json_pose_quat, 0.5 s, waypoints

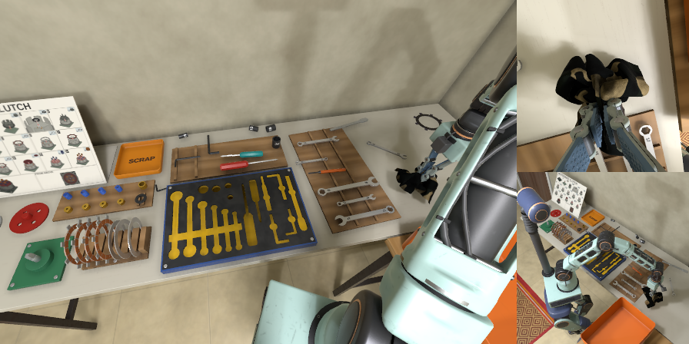R 555 -217 102, 0 0 -100, -88 -47 -1, 4. Base. Camera -9 156 680, 58 18 -80, 30 -96 0
{"arm": {"position": [0.555, -0.217, 0.102], "rotation": [0.003, -0.858, 0.514, -0.001], "gripper": 0.004}, "base": [0.000, 0.000, 0.000]}

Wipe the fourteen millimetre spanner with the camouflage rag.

{"arm": {"position": [0.552, -0.222, 0.101], "rotation": [-0.001, -0.858, 0.514, -0.001], "gripper": 0.000}}
